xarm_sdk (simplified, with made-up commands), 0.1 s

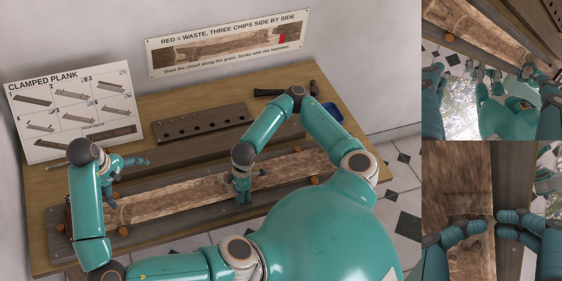R 350 -2 9, 3 -2 -100, -94 34 -4, 12, tips 0 -15 127, 12 14 129, -12 14 129. L 448 330 261, 2 -42 -91, 14 -90 42, 126, tips 0 75 145, 12 -74 147, -12 -75 147. Base. Camera -308 624 1376, 51 -39 -77, -61 -80 0
right.set_servo_cartesian([349.7, -1.6, 9.2, -177.8, -0.3, -109.8])
right.set_gripper_position(78)
right.move_thumb(0.0, -14.6, 127.0)
right.move_index(11.5, 14.2, 128.9)
right.move_middle(-11.5, 14.0, 128.8)
left.set_servo_cartesian([447.8, 330.1, 260.7, 155.1, 2.3, 7.7])
left.set_gripper_position(850)
left.move_thumb(0.0, 75.0, 145.5)
left.move_index(11.5, -74.4, 147.0)
left.move_middle(-11.5, -74.5, 146.6)
base.move(0.0, 0.0, 0.0)

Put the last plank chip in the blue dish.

right.set_servo_cartesian([349.6, -1.6, 8.9, -177.8, -0.3, -109.8])
right.set_gripper_position(55)
right.move_thumb(0.0, -12.6, 127.0)
right.move_index(11.5, 12.3, 128.9)
right.move_middle(-11.5, 12.8, 128.8)
left.set_servo_cartesian([447.9, 329.8, 260.7, 155.1, 2.3, 7.7])
left.move_thumb(0.0, 75.7, 145.4)
left.move_index(11.5, -74.5, 146.9)
left.move_middle(-11.5, -75.2, 146.5)
base.move(0.2, 0.2, 0.0)
